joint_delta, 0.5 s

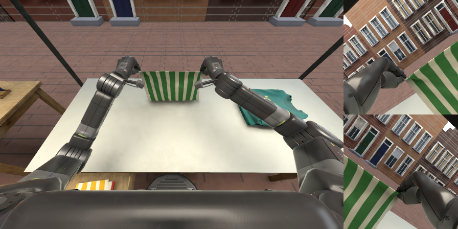R joints 52 44 -56 111 0 -53 65, 600 -161 1097, 69 10 -72, 71 10 69, 0, tips 12 43 124, 22 48 125, 3 52 126, -12 47 122, -28 49 109. L joints 32 27 -24 111 6 -53 31, 601 178 1098, 68 -10 -72, -72 10 -69, 0, tips 14 -48 123, 23 -51 126, 4 -48 126, -13 -47 122, -27 -49 110. Torso joints 363. Base. Head 0 54. Camera 68 0 1445, 58 0 -81, 0 -100 0

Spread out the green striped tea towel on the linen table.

R399526500566421482544500t506530485i496482492m502488494l500501500 L381514509567447519526500t503489495i497512495m501505497r500500500l500500500 B500500500 E499500
